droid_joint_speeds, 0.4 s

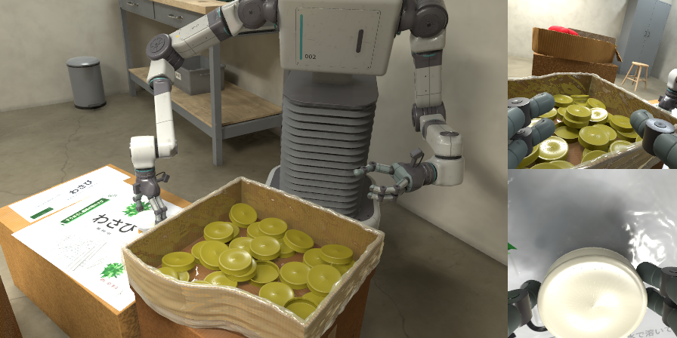R joints 24 67 -37 97 56 -54 -38, 507 -519 372, 7 2 -100, 45 89 5, 76, tips 0 -48 144, 12 43 146, -12 47 146. L joints 9 13 3 119 96 -59 23, 584 120 629, 47 -88 0, -87 -47 14, 61, tips 0 40 146, 12 -38 147, -12 -38 147. Torso joints 49. Camera 1503 24 1122, -87 -18 -46, -21 98 1

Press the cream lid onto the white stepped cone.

[0.00, 0.00, 0.00, 0.00, 0.00, 0.00, 0.00, 0.22, 0.000, -0.026, 0.000, 0.000, 0.034, 0.000, 0.000, 0.026, 0.000, 0.00, 0.00, 0.00, 0.00, 0.00, 0.00, 0.00, 0.52, 0.000, 0.000, 0.000, 0.000, 0.000, 0.000, 0.000, 0.000, 0.000, 0.001]
